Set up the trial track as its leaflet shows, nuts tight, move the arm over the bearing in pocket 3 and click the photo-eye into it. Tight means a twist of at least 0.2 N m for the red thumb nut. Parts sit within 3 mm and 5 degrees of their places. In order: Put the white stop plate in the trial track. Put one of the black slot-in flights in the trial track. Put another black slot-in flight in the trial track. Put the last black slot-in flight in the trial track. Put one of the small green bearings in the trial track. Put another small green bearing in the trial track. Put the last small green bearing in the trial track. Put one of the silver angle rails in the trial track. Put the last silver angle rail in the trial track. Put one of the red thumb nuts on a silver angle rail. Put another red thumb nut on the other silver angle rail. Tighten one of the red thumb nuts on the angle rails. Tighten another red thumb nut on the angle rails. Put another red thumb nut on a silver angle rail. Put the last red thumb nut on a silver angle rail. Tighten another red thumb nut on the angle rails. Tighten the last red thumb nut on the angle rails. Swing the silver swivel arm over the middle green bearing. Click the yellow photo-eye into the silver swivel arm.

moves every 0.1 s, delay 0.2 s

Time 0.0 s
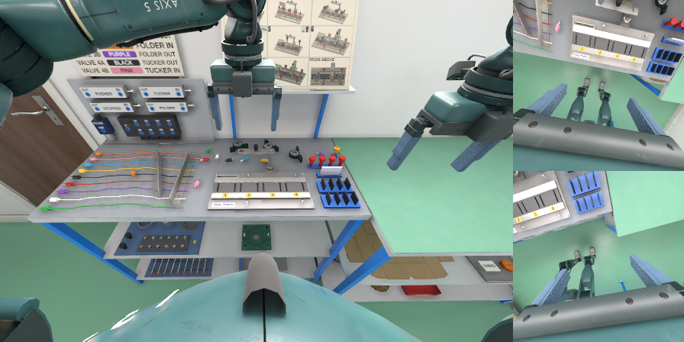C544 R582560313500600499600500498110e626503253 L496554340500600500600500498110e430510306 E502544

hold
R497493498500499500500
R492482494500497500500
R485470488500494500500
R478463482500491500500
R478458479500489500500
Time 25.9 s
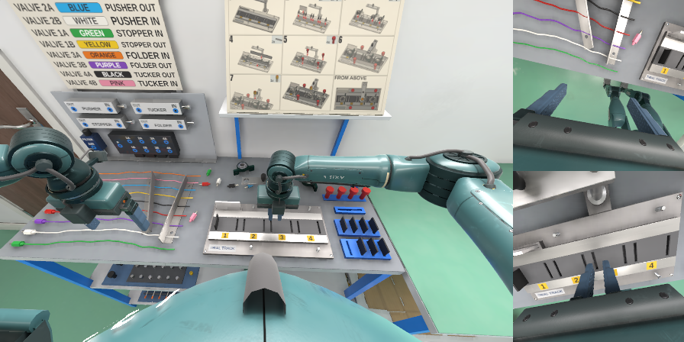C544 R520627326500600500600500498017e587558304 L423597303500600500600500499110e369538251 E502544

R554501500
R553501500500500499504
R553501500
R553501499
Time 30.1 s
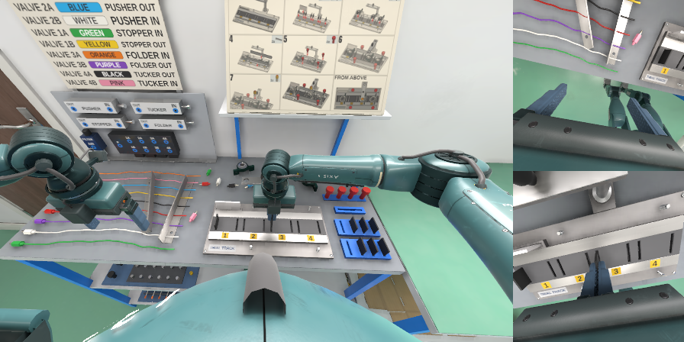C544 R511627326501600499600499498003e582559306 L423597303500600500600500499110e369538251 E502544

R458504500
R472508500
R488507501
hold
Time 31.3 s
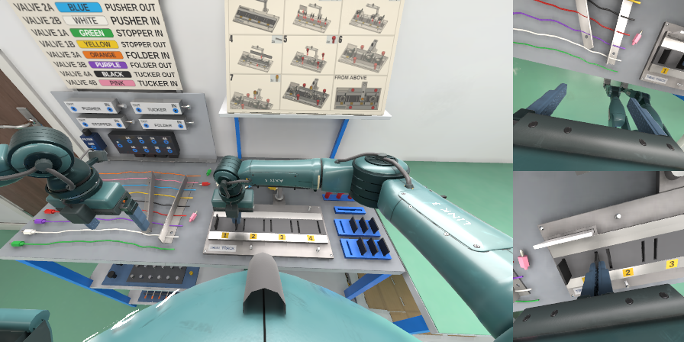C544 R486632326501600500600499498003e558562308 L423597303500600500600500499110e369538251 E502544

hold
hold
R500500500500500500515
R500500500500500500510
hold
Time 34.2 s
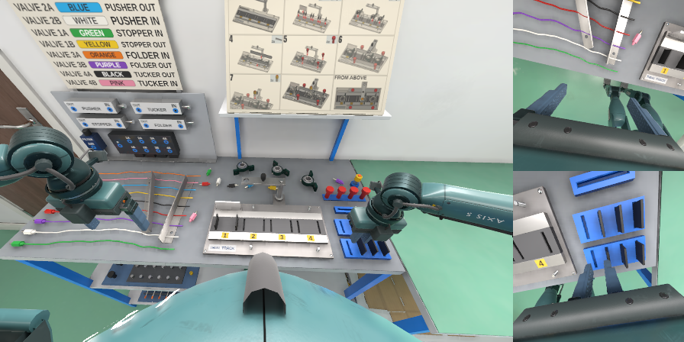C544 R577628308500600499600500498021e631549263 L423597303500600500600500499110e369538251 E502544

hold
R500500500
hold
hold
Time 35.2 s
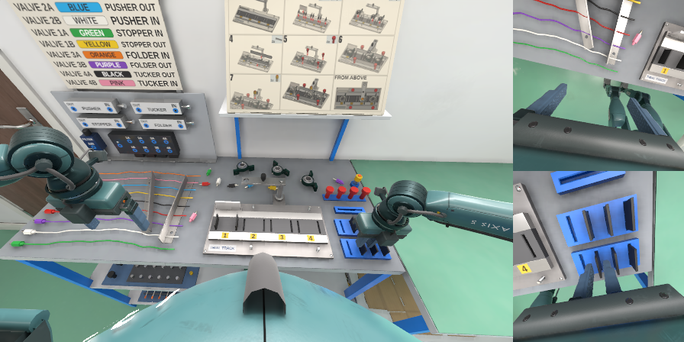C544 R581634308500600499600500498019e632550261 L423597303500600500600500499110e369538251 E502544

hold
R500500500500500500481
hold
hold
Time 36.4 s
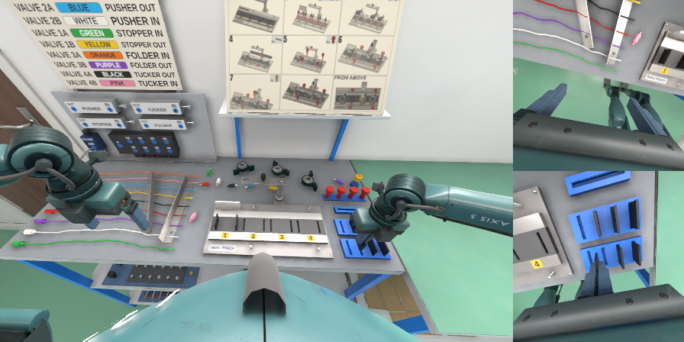C544 R575628309500600499600500498003e632549263 L423597303500600500600500499110e369538251 E502544

R448500510
R448500510
R449500510
R448500511
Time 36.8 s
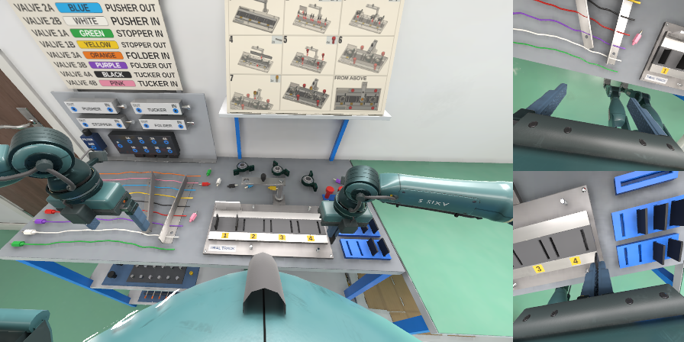C544 R555627313501600499600499498003e621553280 L423597303500600500600500499110e369538251 E502544

R449500511
R449500510
R449500510
R449500511
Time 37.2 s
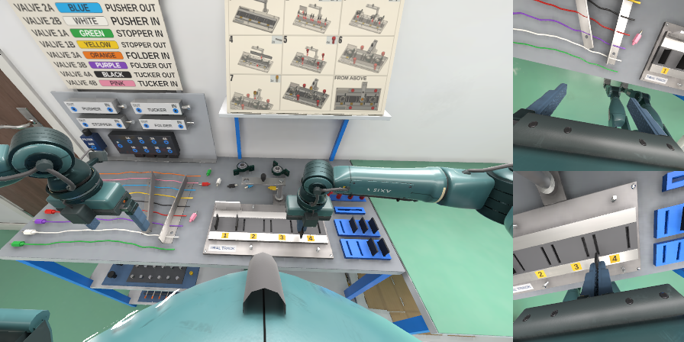C544 R533627317501600499600499498003e605557294 L423597303500600500600500499110e369538251 E502544

R449500511
R448500510
R448500510
R451501510
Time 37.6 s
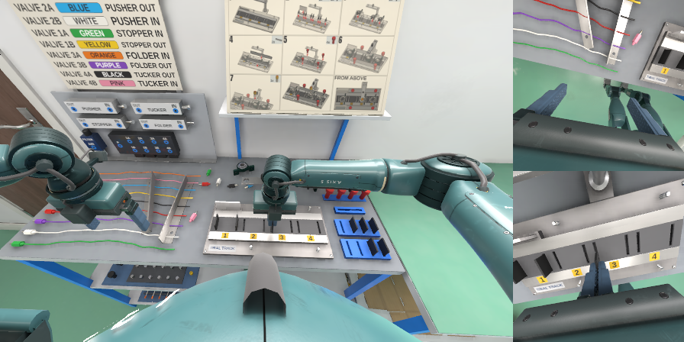C544 R512627322501600499600499498003e586560304 L423597303500600500600500499110e369538251 E502544

R464505508
R477508505
R489507503
hold
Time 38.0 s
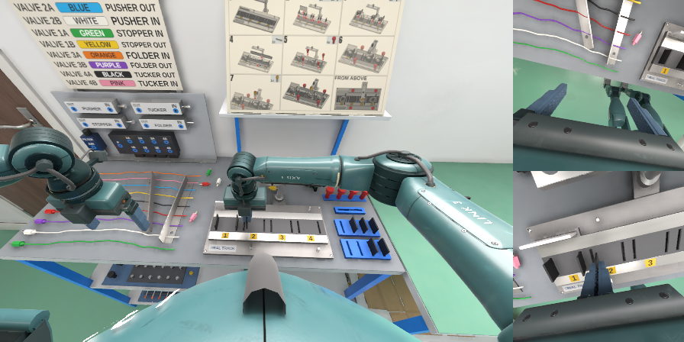C544 R494628325502600499600498498003e567561308 L423597303500600500600500499110e370538251 E502544

hold
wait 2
R500505500
R500509500
R500511500
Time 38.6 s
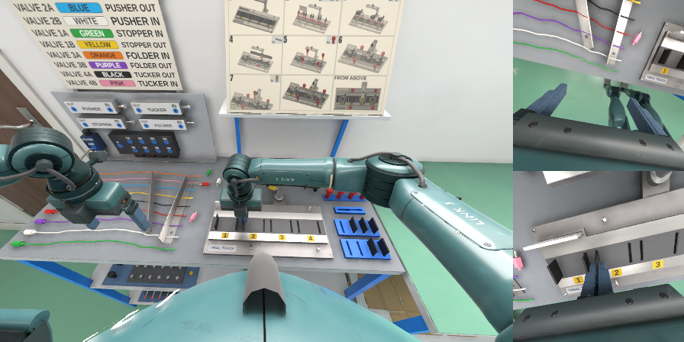C544 R492630325501600500600499498003e564562308 L423597303500600500600500499110e369538251 E502544

R500510500
R500507500
hold
hold
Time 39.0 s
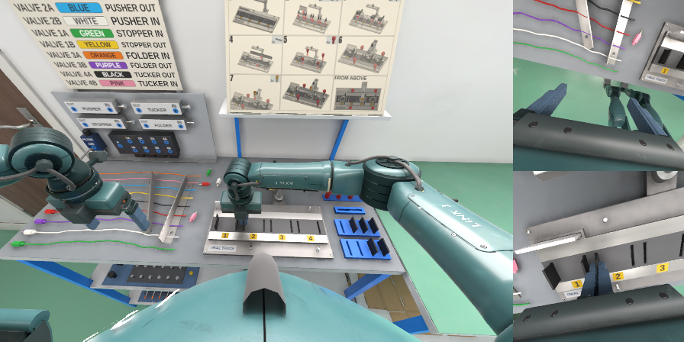C544 R492633326501600500600499498003e563564307 L423597303500600500600500499110e369538251 E502544

R500500500500500500514
R500500500500500500510
hold
hold
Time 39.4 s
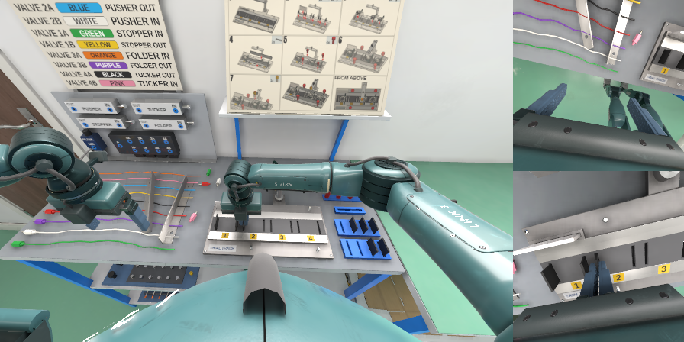C544 R492634326501600500600499498009e563564307 L423597303500600500600500499110e369538251 E502544

R500498500
R501487500
R505477500
R523480500
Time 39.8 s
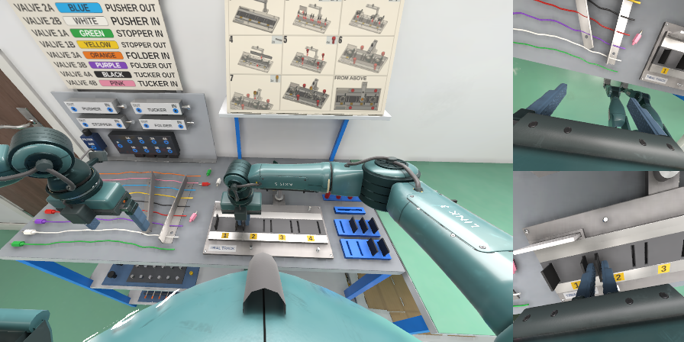C544 R492633325501600500600499498013e563564307 L423597303500600500600500499110e369538251 E502544

R543491500500500500505
R556498500
R557500499
R558501499
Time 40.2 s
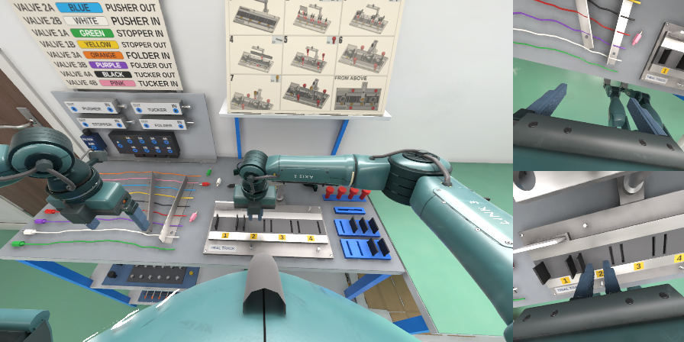C544 R504627326501600500600499498018e573560307 L423597303500600500600500499110e369538251 E502544

R557501500
R557501500
R558501500
R557502499
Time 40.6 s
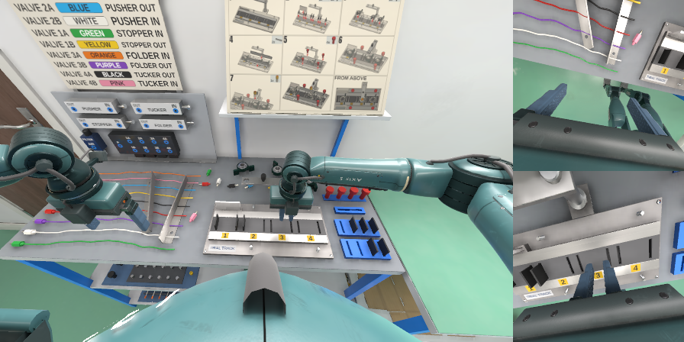C544 R528627325501600500600499498018e595558301 L423597303500600500600500499110e369538251 E502544

R558502499
R557501499
R557501500
R557501500
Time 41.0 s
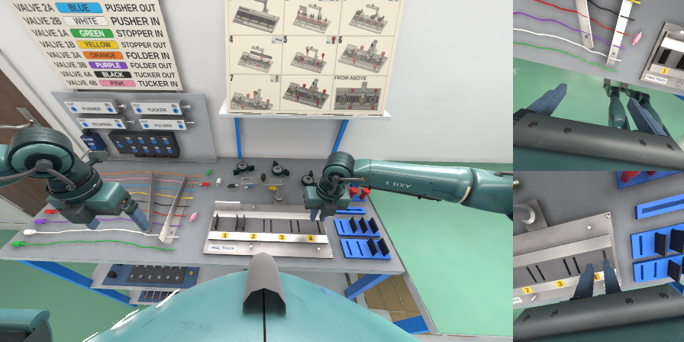C544 R553628325501600499600499498018e612555289 L423597303500600500600500499110e369538251 E502544

R555502500
R544505500
R530507500
R515506500
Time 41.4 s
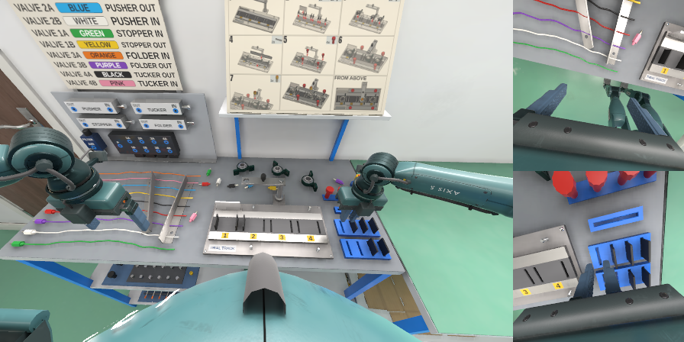C544 R575628325500600499600499498018e624552275 L423597303500600500600500499110e369538251 E502544

R505502500
hold
hold
R500506500
R500512500e499501502
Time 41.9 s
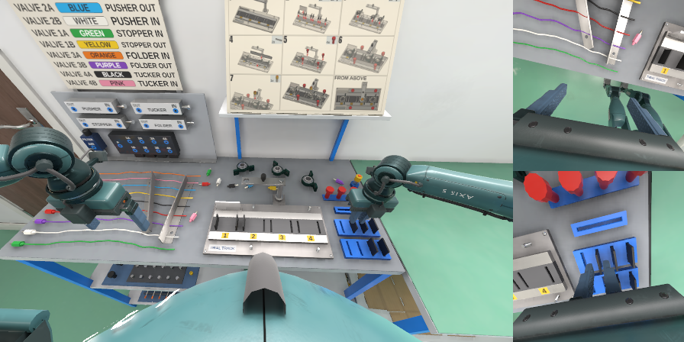C544 R581630325501600499600499498018e627552271 L423597303500600500600500499110e369538251 E502544

R500515499e498502503
R500512501
R500508500
hold
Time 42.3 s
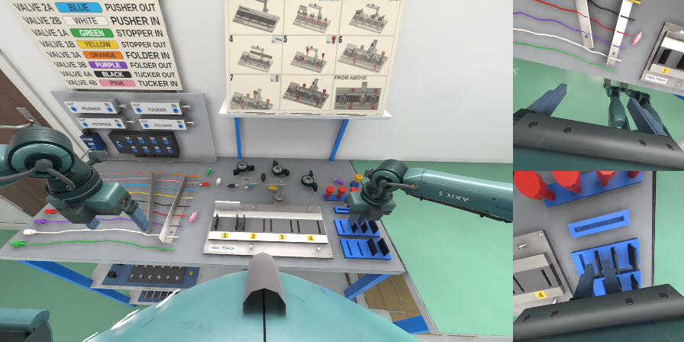C544 R581634325501600499600499498018e626552272 L423597303500600500600500499110e369538251 E502544

hold
R500500500500500500482
hold
hold
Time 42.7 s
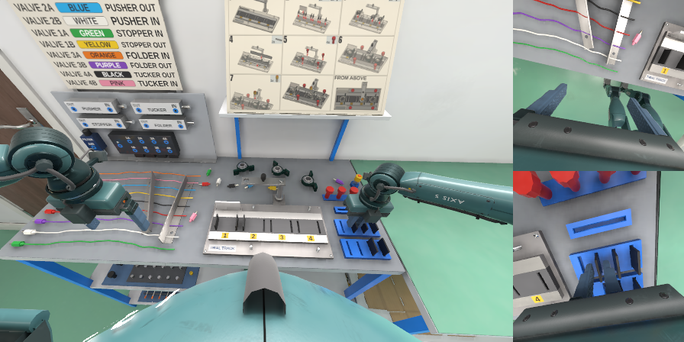C544 R581636325501600499600499498018e626553272 L423597303500600500600500499110e369538251 E502544

hold
R500498500
R499487500
R495476500
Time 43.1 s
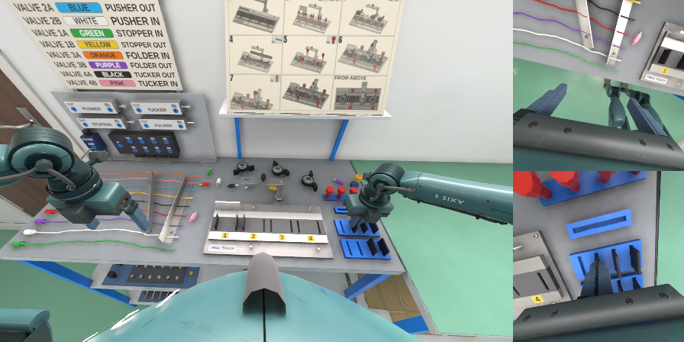C544 R581636325501600499600499498003e626553273 L423597303500600500600500499110e369538251 E502544

R478477500
R460485500
R449492500
R445497500
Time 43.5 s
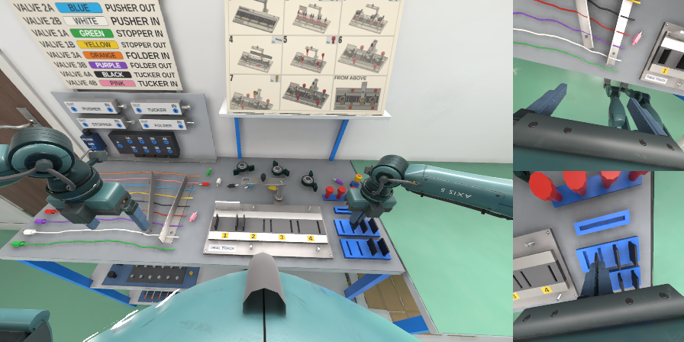C544 R578629325501600499600499498003e626551273 L423597303500600500600500499110e369538251 E502544

R444500500e471507533
R445501500e469505532
R445500500
R445500500
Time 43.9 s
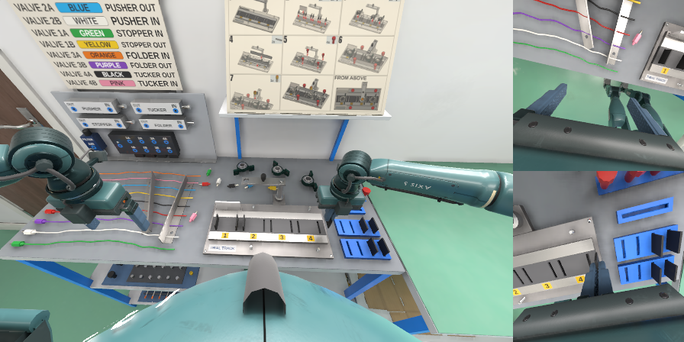C544 R556627325501600499600499498003e616554286 L423597303500600500600500499110e369538251 E502544

R445500500
R446500500
R445500500
R448501500
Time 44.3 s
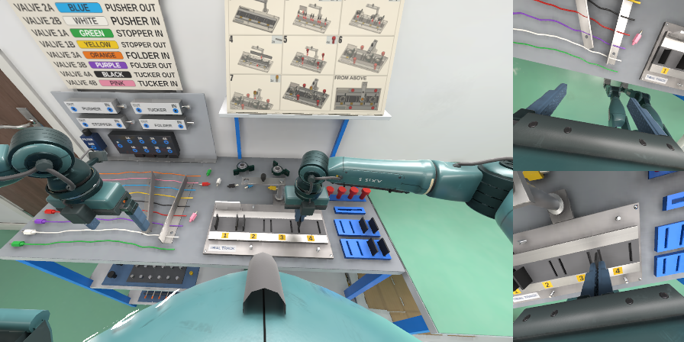C544 R533627325501600499600499498003e600556298 L423597303500600500600500499110e369538251 E502544

R459505500
R474508500
R487507500
hold
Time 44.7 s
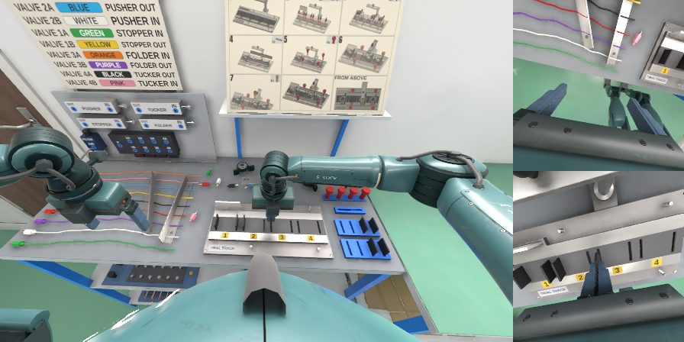C544 R512628325502600499600498498003e583559305 L423597303500600500600500499110e370538251 E502544

hold
hold
hold
R500505500
R500509500
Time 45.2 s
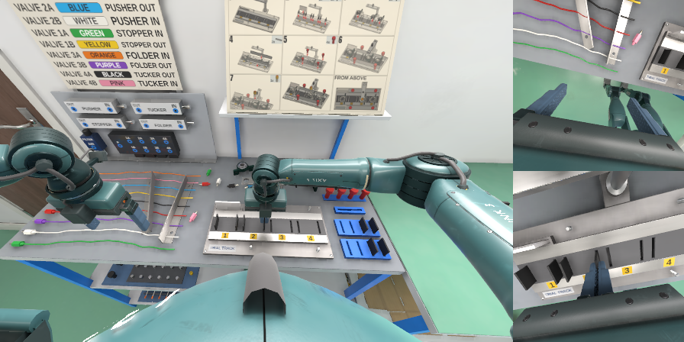C544 R509629325501600500600499498003e580561306 L423597303500600500600500499110e369538251 E502544

R500512500
R500510500
R500507500
hold
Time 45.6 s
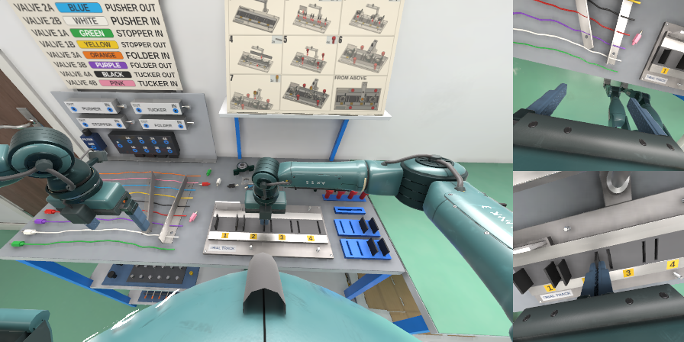C544 R509632325501600499600499498003e579562306 L423597303500600500600500499110e369538251 E502544

hold
R500500500500500500514
R500500500500500500510
hold
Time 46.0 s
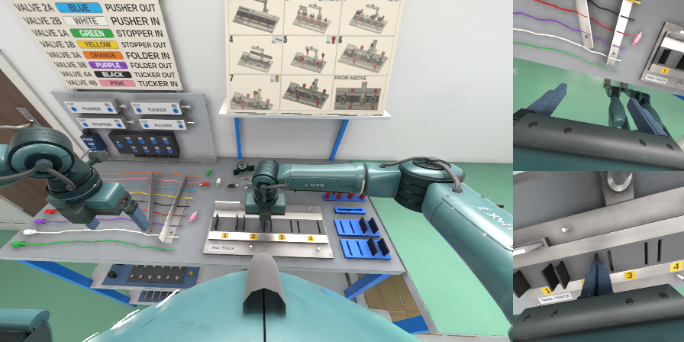C544 R509634325501600500600499498003e579563305 L423597303500600500600500499110e369538251 E502544

hold
R500498500
R500488500
R503478500
R519480496
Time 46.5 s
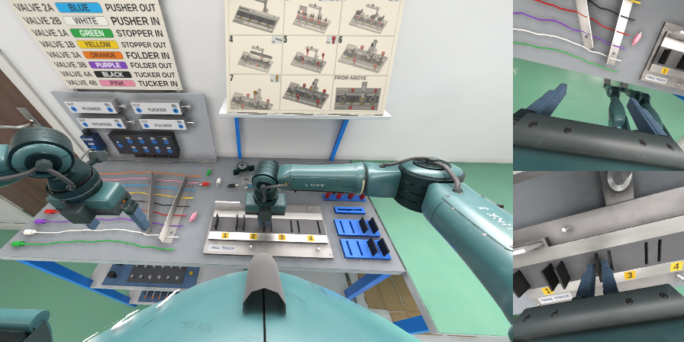C544 R509634325501600500600499498013e579563305 L423597303500600500600500499110e369538251 E502544

R538490491500500500505
R549497489
R552500489
R552501488
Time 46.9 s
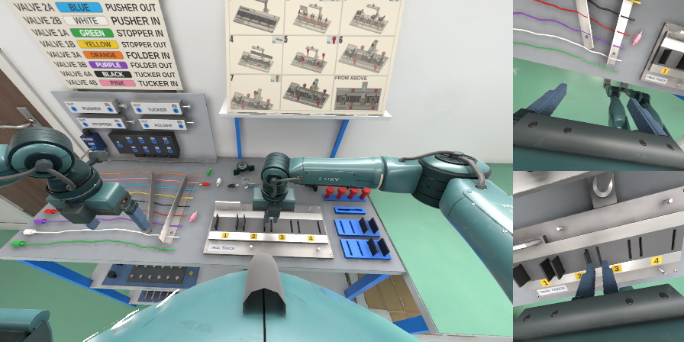C544 R516627323501600500600499498018e588559304 L423597303500600500600500499110e370538251 E502544

R552501488
R553501488
R553502488
R553502488
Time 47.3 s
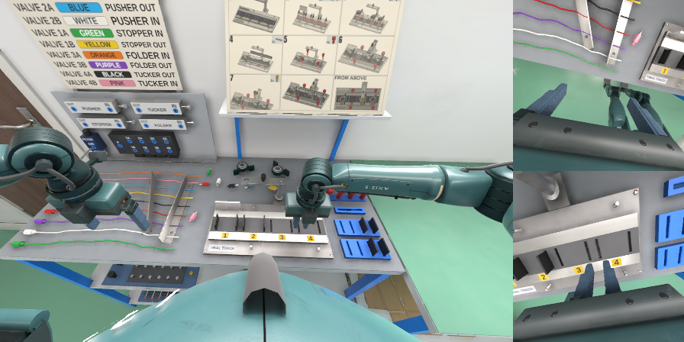C544 R538627318501600500600499498018e607556293 L423597303500600500600500499110e369538251 E502544

R551501489
R552501489
R552501488
R553501488
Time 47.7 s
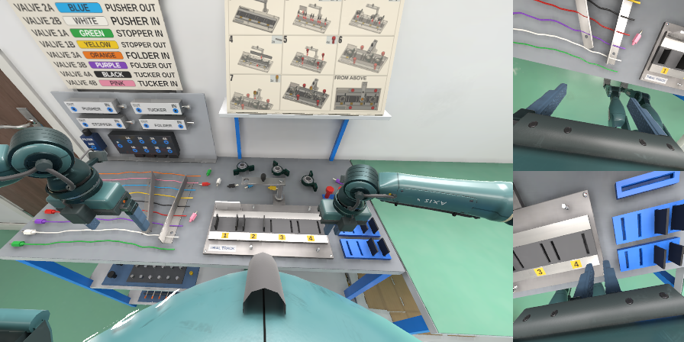C544 R560627314500600500600500498018e623553278 L423597303500600500600500499110e369538251 E502544

R550501489
R539505492
R526508495
R513506497
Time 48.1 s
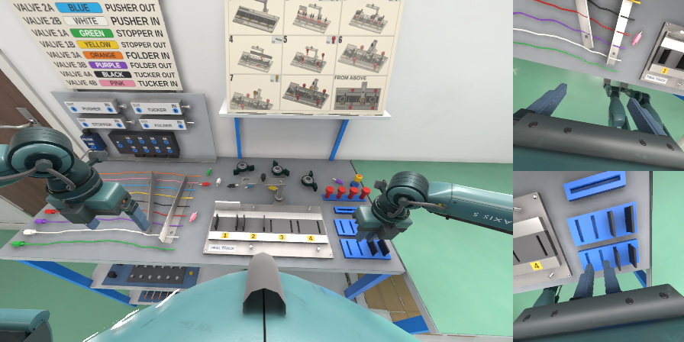C544 R582628309500600499600500498018e633548260 L423597303500600500600500499110e369538251 E502544

hold
hold
hold
R500506500
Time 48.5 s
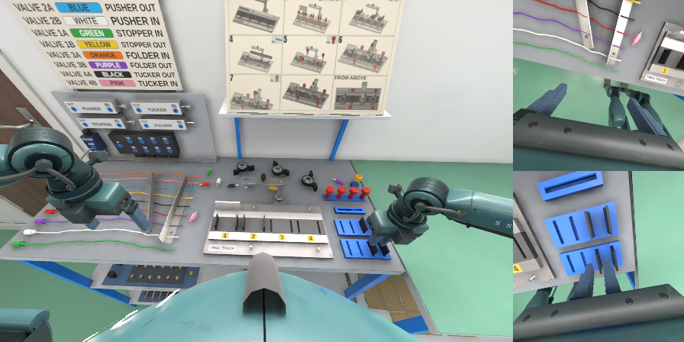C544 R589630307500600499600500498018e634548255 L423597303500600500600500499110e369538251 E502544

R501512500
R501515500
R500513500
R500508500
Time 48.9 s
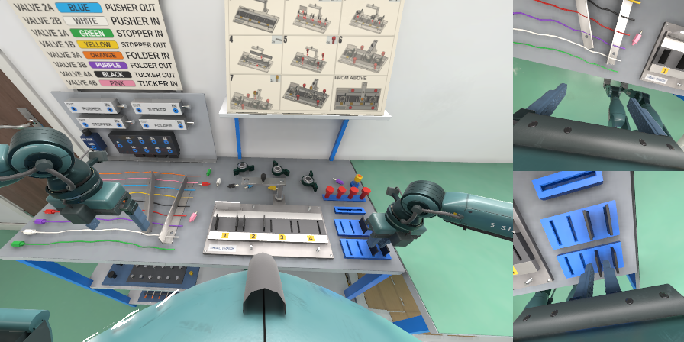C544 R589633307501600499600499498018e634548256 L423597303500600500600500499110e369538251 E502544

hold
hold
R499500500500500500482
hold
hold
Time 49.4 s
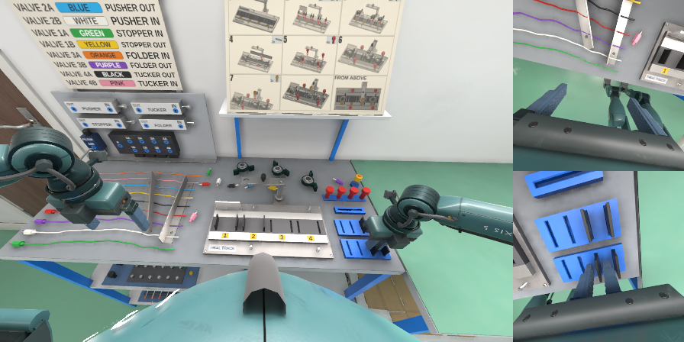C544 R589636307501600499600499498018e634550256 L423597303500600500600500499110e369538251 E502544

hold
R500498500
R499486500
R494475501
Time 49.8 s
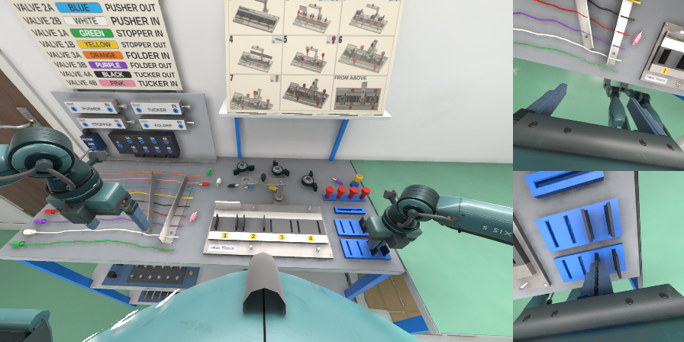C544 R589636307501600499600499498003e634550257 L423597303500600500600500499110e369538251 E502544

R477476505e496494514
R459485510
R448493513
R444498513
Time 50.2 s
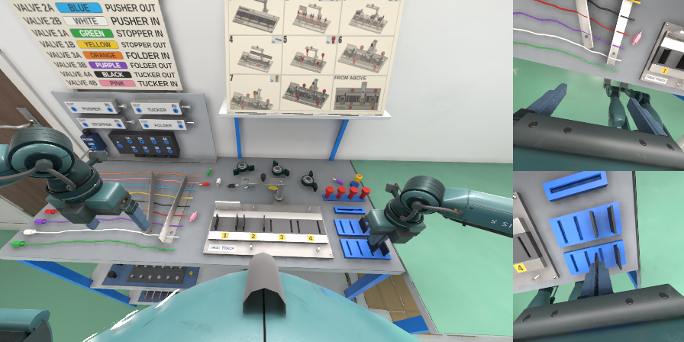C544 R585628308500600500600500498003e633548258 L423597303500600500600500499110e369538251 E502544

R445500513
R445501513
R444500514
R444500513e461507540
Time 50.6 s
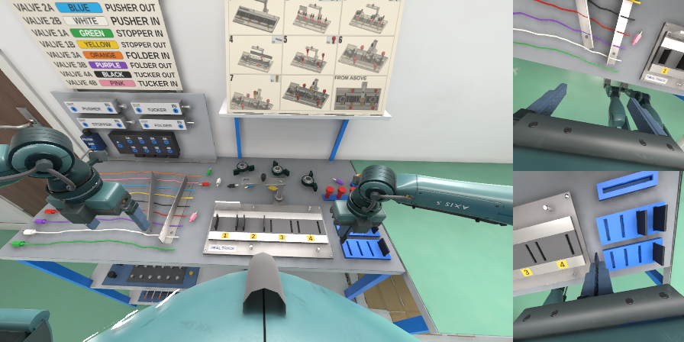C544 R562627313501600499600499498003e624552276 L423597303500600500600500499110e369538251 E502544

R444500513
R444500513
R444500513
R446501513
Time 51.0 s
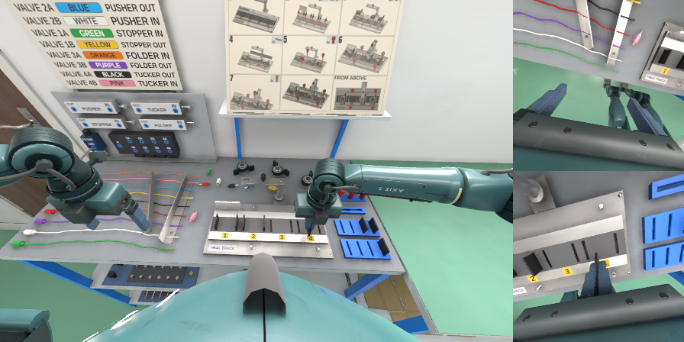C544 R539627319501600499600499498003e607555293 L423597303500600500600500499110e369538251 E502544

R459505510
R472509507
R487507504
hold
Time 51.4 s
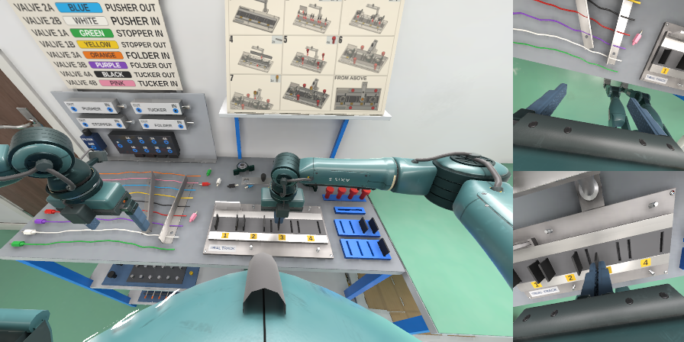C544 R518628324501600499600498498003e588559303 L423597303500600500600500499110e370538251 E502544

R500500500
hold
hold
R500505500
R500509500
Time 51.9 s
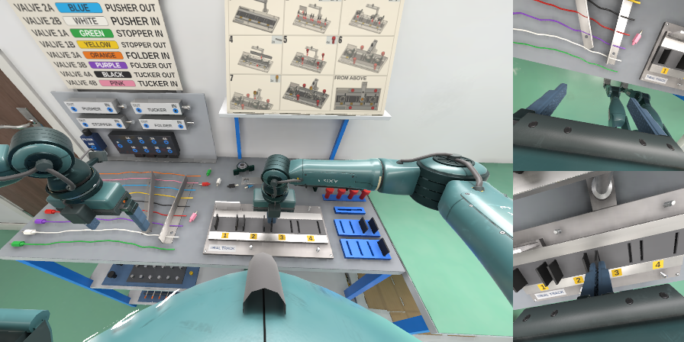C544 R514629325501600500600499498003e585560304 L423597303500600500600500499110e369538251 E502544

R500511500
R500510500
R500507500
hold
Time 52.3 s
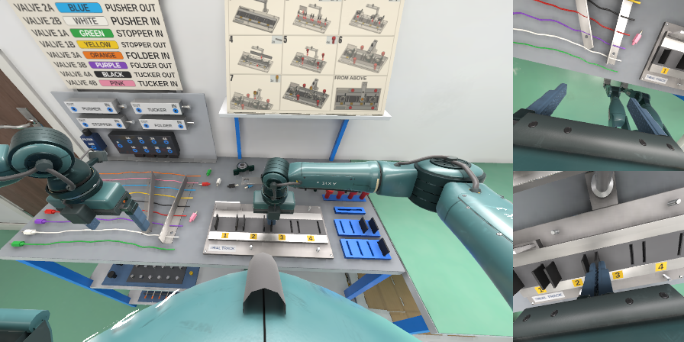C544 R514632325501600500600499498003e584561304 L423597303500600500600500499110e369538251 E502544

hold
R500500500500500500514
R500500500500500500510
hold
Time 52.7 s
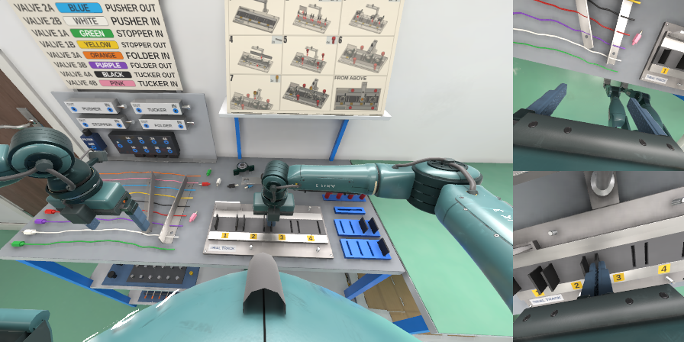C544 R514634325501600500600499498003e584562304 L423597303500600500600500499110e369538251 E502544

hold
R500493500
R501481500
R512477500
